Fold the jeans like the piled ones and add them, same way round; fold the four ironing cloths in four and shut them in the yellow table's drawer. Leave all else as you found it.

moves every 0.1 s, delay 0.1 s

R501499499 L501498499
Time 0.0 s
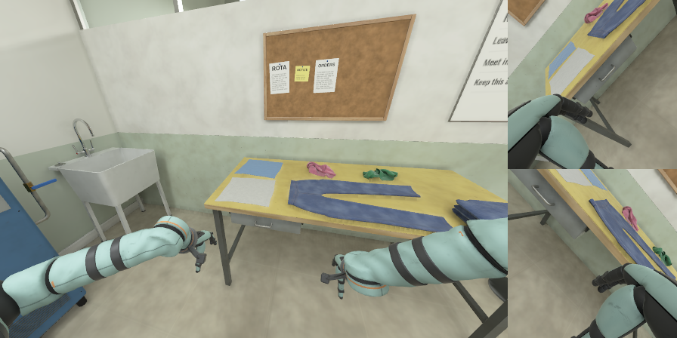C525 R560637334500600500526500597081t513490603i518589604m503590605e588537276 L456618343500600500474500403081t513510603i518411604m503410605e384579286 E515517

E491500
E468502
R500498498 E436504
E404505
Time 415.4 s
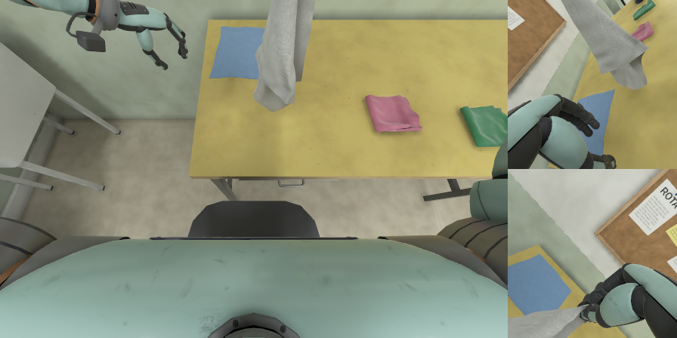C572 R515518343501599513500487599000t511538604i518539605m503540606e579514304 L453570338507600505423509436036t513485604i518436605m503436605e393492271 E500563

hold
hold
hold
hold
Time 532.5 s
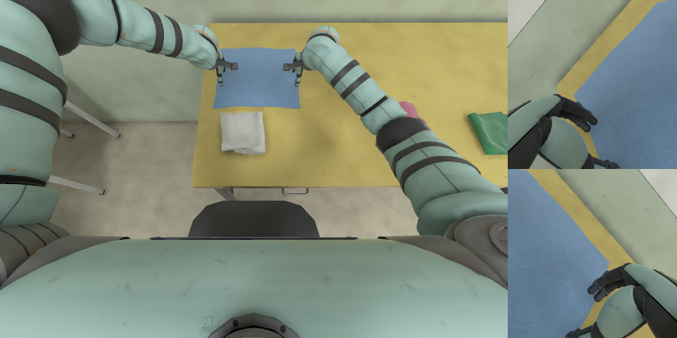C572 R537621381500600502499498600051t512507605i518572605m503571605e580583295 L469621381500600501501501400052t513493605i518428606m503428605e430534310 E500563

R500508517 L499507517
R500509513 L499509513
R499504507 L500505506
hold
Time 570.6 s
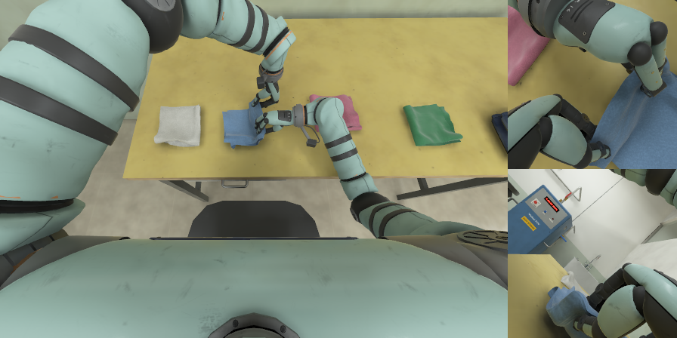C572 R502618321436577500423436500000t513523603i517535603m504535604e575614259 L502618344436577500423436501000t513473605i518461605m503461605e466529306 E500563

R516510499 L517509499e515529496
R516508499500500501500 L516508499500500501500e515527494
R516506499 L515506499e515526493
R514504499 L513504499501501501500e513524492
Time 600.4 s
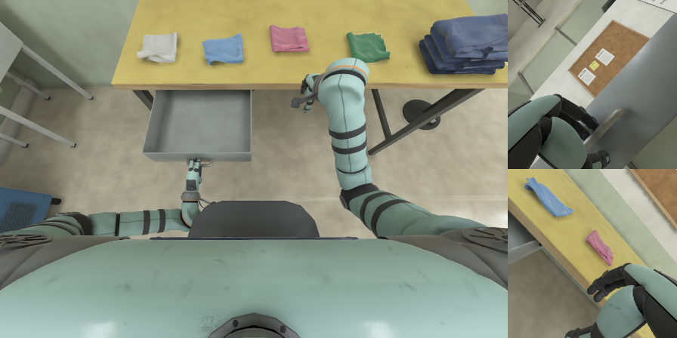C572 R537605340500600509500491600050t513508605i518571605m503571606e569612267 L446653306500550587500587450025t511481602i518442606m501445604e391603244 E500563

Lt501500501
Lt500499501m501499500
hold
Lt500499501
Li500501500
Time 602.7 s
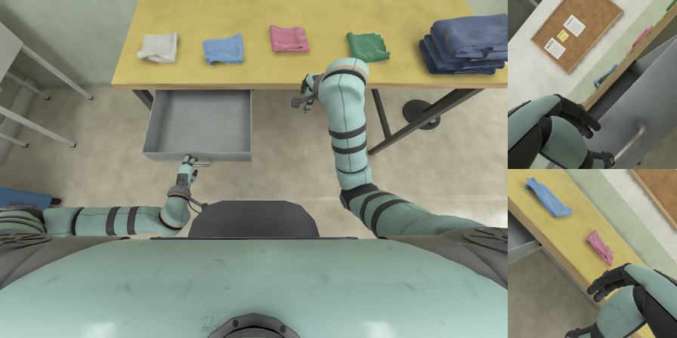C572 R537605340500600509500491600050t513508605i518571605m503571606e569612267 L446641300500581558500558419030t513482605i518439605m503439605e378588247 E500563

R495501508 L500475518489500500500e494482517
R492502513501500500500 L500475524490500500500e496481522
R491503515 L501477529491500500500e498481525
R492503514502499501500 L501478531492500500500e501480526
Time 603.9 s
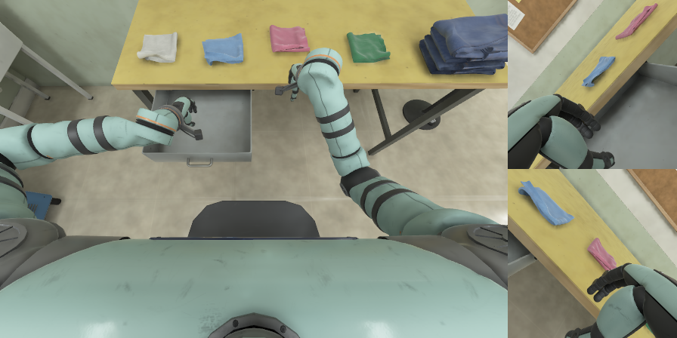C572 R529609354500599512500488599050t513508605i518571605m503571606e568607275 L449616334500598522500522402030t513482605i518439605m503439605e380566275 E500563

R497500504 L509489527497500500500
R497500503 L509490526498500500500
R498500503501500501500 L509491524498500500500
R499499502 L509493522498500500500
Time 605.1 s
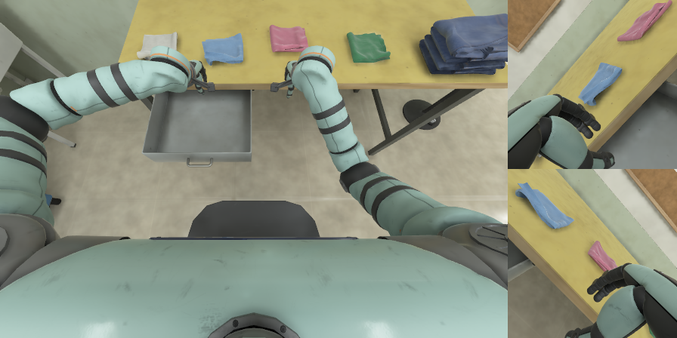C572 R527610358499599513500487599050t513508605i518571605m503571606e567606277 L456609357500599514500514401030t513482605i518439605m503439605e392563290 E500563

B503507500
B508518500
L497500500 B512529499
R494499502500500499500 B516539499
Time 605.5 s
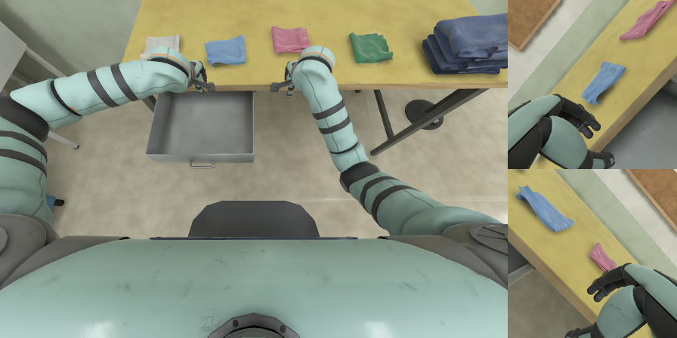C572 R526610358499599514500486599050t513508605i518571605m503571606e566606278 L456609358499599514500514401030t513482605i518439605m503439605e391563290 E500563

B520548499
B523554499
B524556499
B523556499
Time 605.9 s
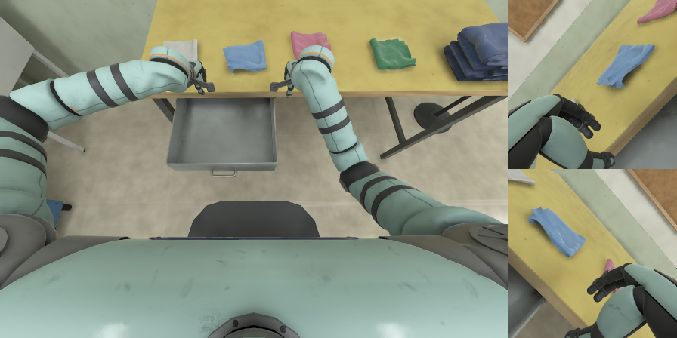C572 R526610358500599514500486599050t513508605i518571605m503571606e570605277 L456610357500599514500514401030t513482605i518439605m503439605e395563288 E500563

B522554499
B521549500
B518543500
B514534499
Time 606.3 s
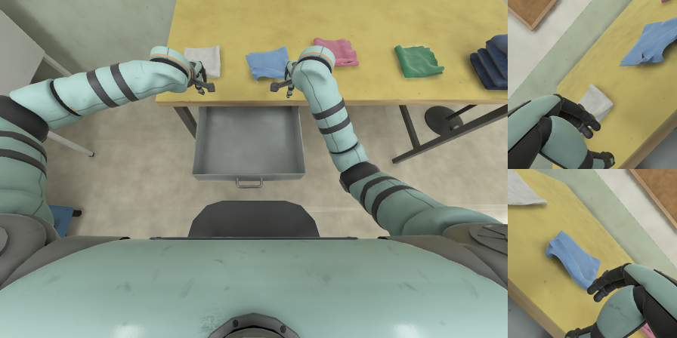C572 R527610358500599514500486599050t513508605i518571605m503571606e571606276 L457610357500599514500514401030t513482605i518439605m503439605e395563289 E500563

B509522499
B505510500
hold
hold
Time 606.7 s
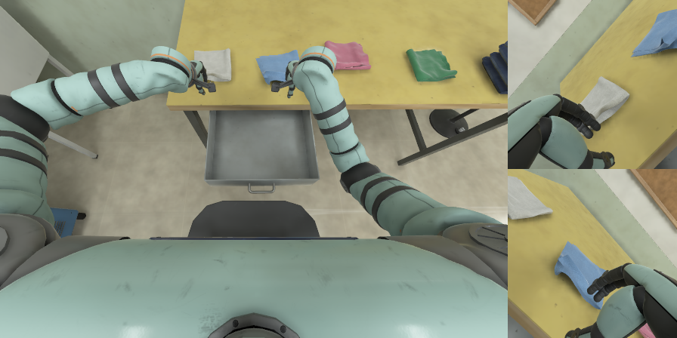C572 R528610357500599514500486599050t513508605i518571605m503571606e569606277 L458610357500599514500514401030t513482605i518439605m503439605e394563289 E500563

hold
hold
hold
hold
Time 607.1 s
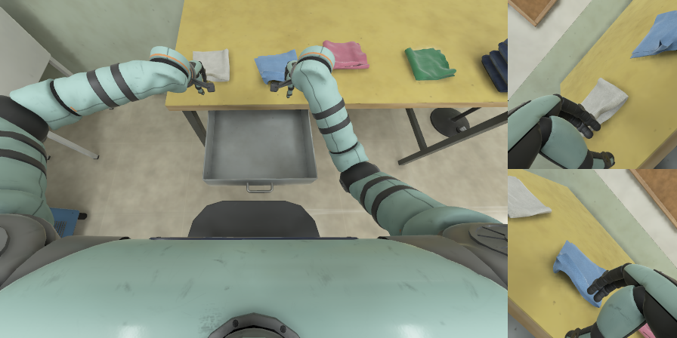C572 R526610358500599514500486599050t513508605i518571605m503571606e567606278 L456610357500599514500514401030t513482605i518439605m503439605e391563290 E500563

hold
hold
R501498506499499500500t500501500i500499500 L501498507t500504500i499496500m500496501
R499498515499497500500t500510499i499494500m500497499 L501498517499500500500t500510500i499491500m500491501
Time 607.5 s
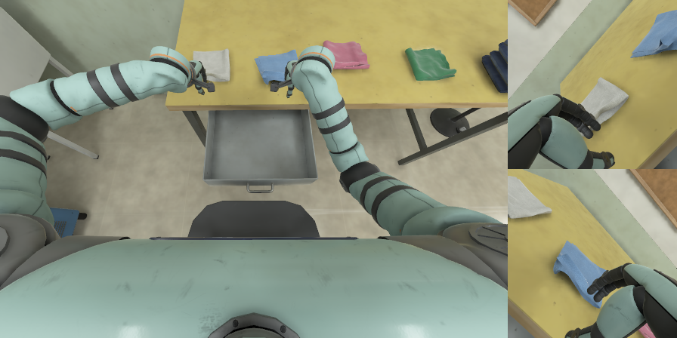C572 R526610358500599513499487599050t513508605i518571605m503571606e567606278 L456610358500599514500514401030t513482605i518439605m503439605e391563290 E500563

R499499520499496500500t500503500i500497500m500497500 L501499522498500500500t500510500i500491500m500491500
R499499521498496500500t500510499i500493500m500496499 L502498525498500500500
R499498522498496500500t500498500i500501500m500499500 L501498526498499500500i500497500
R499498523499496500500i500501500 L501498526
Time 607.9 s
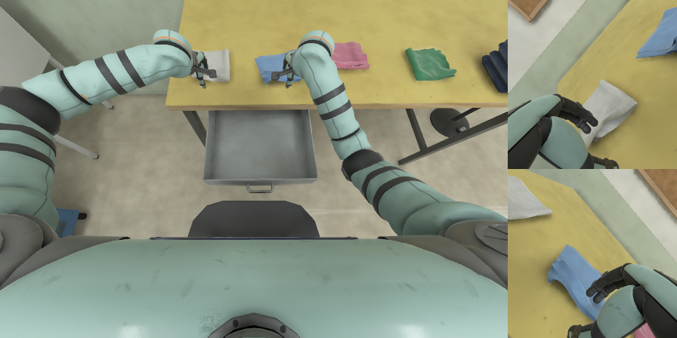C572 R526610367499599510494490599039t513515604i518565605m503567605e567601284 L457610368500599511500511401048t513491605i518430605m503430605e396562294 E500563

R500498524499497500500 L501498526499500500500
R500499525499497500500 L501498527
R500503522 L501503524
R500508519 L500509519
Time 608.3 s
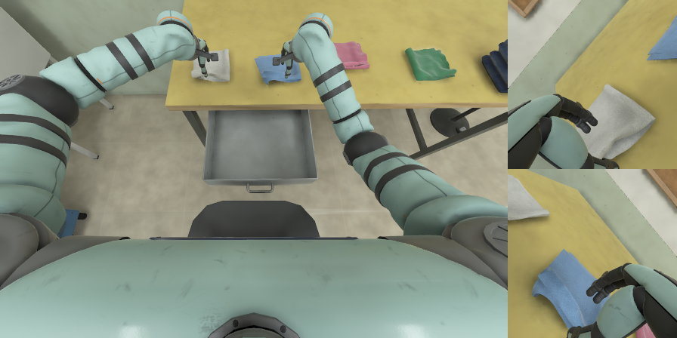C572 R525610379499600508489492599043t513512604i518567605m503567605e566593291 L457610380500600508500508400049t513492605i518430606m503430605e404562299 E500563

R500512514 L500513513
R500513508 L501513509
R501508503 L500507504
hold
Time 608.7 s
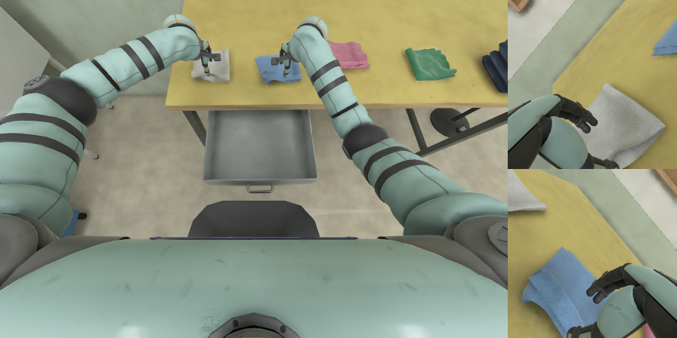C572 R525616384499600508489492599043t513512604i518567605m503567605e564590294 L457616386500600509500509400050t513492605i518430606m503430605e410564301 E500563

R500498499 L500499498
hold
R500499499
R500504499 L500503499
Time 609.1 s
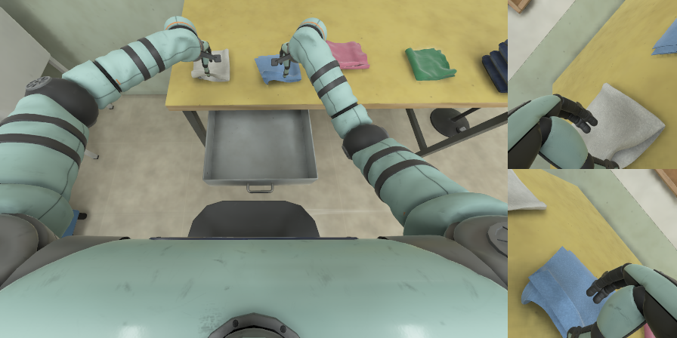C572 R525617385499600508489492599043t513512604i518567605m503567605e564590294 L457616386500600509500509400050t513492605i518430606m503430605e410565301 E500563

R500509499 L500509499
R500512499 L501512500
R501513500 L501513500
R501512500 L500512499
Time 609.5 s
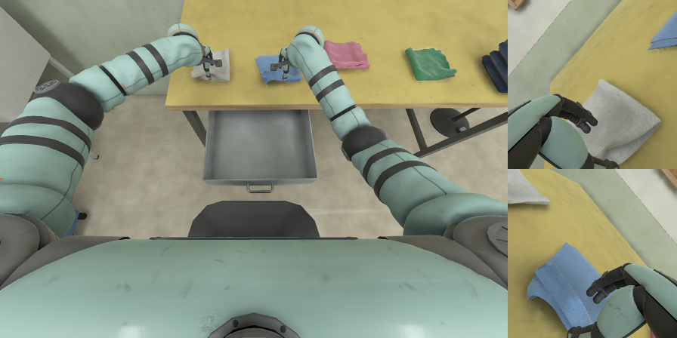C572 R525621385499600508489492599043t513512604i518567605m503567605e564591294 L457621387500600509501509400050t513492605i518430606m503430605e412567301 E500563

R500510499 L500510499500500501500
R500505498 L500505499
hold
hold
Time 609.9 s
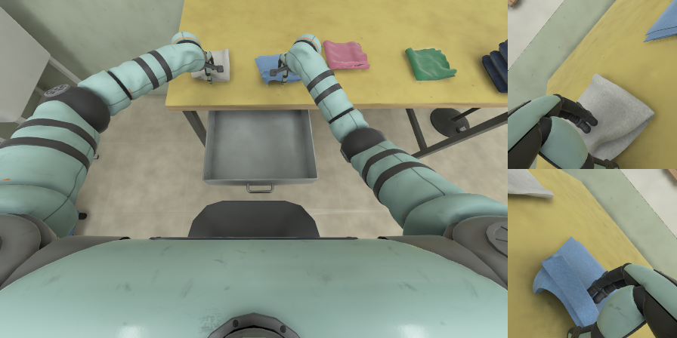C572 R525625385499600508489492599043t513512604i518567605m503567605e563591293 L457625387499600509500509400050t513492605i518430606m503430605e413569300 E500563

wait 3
R500498499
hold
hold
R500499499 L501499498
R500501499 L501501498
R500503499 L500501499
R500503499 L500500499
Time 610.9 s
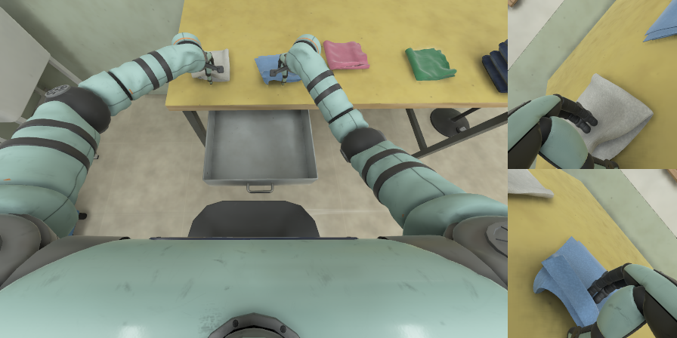C572 R525626385499600508489492599043t513512604i518567605m503567605e563591293 L457626387499600509500509400050t513492605i518430606m503430605e413569300 E500563

R500502499
R500503498 L500500499
hold
R501502499 L500500500
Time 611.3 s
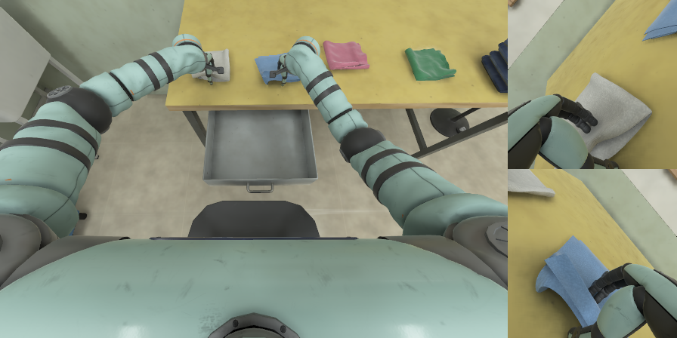C572 R525627386499600508489491599043t512512604i518567605m503567605e563591293 L457627387499600509500509400050t513492605i518430606m503430605e414570301 E500563

hold
Rt501498500
Rt501498501
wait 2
Rt500501500i500498500m500498500 Lt500498500i500502500m500502501
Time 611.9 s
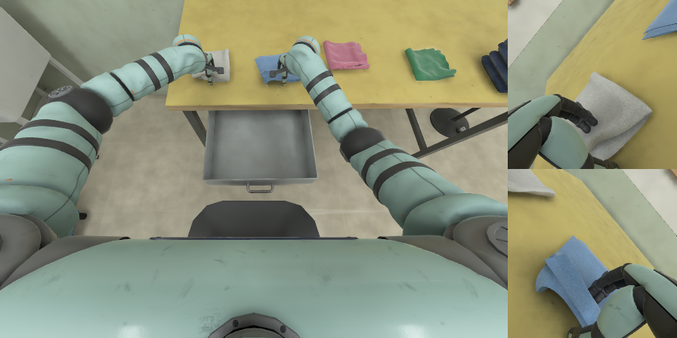C572 R525627386499600508489492599043t512512605i518567605m503567605e563591294 L457627387499600509500509400050t513492605i518430606m503430605e414570301 E500563

R501502500500500500500t500505500i500495500m500495500 L501499500499500500500t500495500i500505500m500505500
R500503501498500500500 L501500501498500500500
R500503501498500500500i500495500m500495500 L500500502497500500500t500495500i500505500m500505500
R501502502498500499500i500495500m500495500 L500500502497500500500t500496500i500505500m500505500
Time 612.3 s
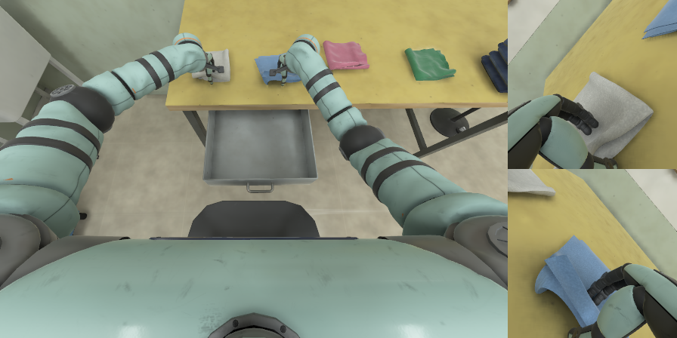C572 R525627386499600506489494599039t512511605i518564605m503563605e562590295 L457627388500600506500506400043t513489605i518434606m503434605e415570302 E500563

R501501502i500495500 L500499502t500496500i500506500m500505500
R501501501t501506500i500495500m500496500 L500499502t500496500i500506500m500505500
R501501501t500505500i500495500m500496500 L500499501t500496500i500506500m500505500
R501501501t500506500i500495500m500496501 L500500501t500495500i500506500m500505500
